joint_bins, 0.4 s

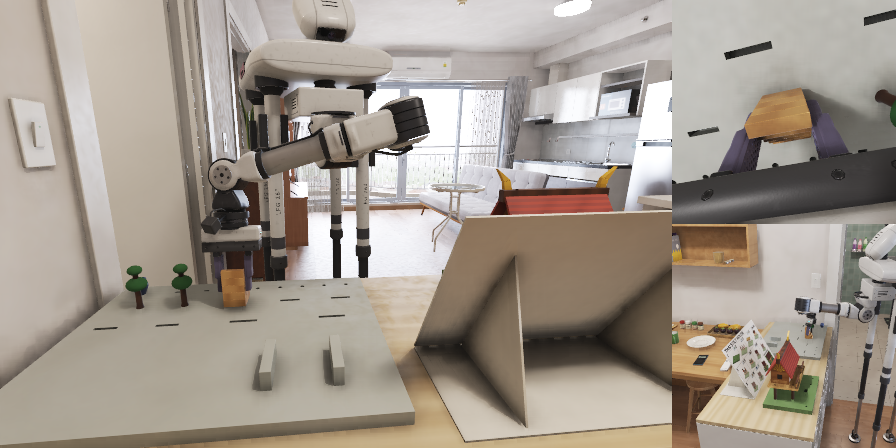R joints -8 100 103 124 -84 -75 -101, 519 -322 67, 13 -4 -99, -26 -97 0, 44. Torso joints 680. Base. Camera 1195 -348 344, -91 34 -23, 35 94 -1

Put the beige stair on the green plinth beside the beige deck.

127 130 124 128 125 126 129 78 128 128 128 128
